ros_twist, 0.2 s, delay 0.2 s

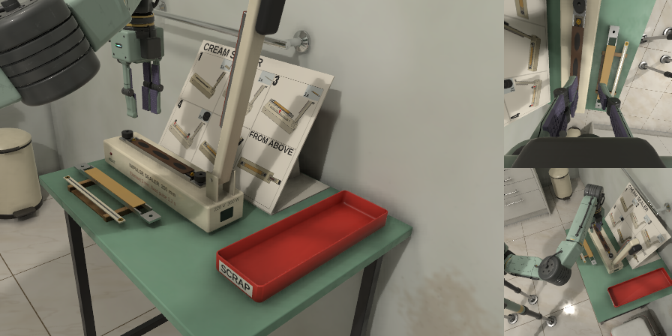R 698 -179 193, 0 0 -100, -96 27 0, 35. Base. Camera 11 -690 477, 83 33 -44, 39 -92 5

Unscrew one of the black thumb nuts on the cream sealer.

twist: {linear: {x: -0.028, y: -0.205, z: -0.086}, angular: {x: 0.01, y: 0.00, z: -1.23}}
gripper: {position: 0.035}
cmd_vel: {linear: {x: 0.000, y: 0.000}, angular: {z: 0.00}}
